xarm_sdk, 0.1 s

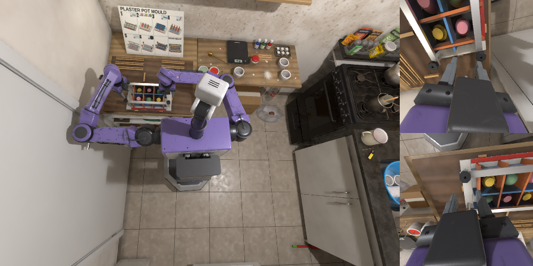R 381 142 129, 0 0 -100, -2 100 0, 44. L 396 414 129, 0 -1 -100, -90 44 0, 44. Base. Camera -181 78 1193, 26 -11 -96, -7 -99 10
right.set_servo_cartesian([380.9, 141.7, 129.3, -179.8, -0.2, -178.7])
right.set_gripper_position(402)
left.set_servo_cartesian([396.2, 414.1, 128.5, 180.0, -0.4, -116.2])
left.set_gripper_position(394)
base.move(0.0, 0.0, 0.0)

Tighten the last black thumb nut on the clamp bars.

right.set_servo_cartesian([398.1, 141.1, 130.2, -180.3, -0.3, -140.2])
left.set_servo_cartesian([411.7, 412.6, 129.2, 179.9, -0.4, -77.4])
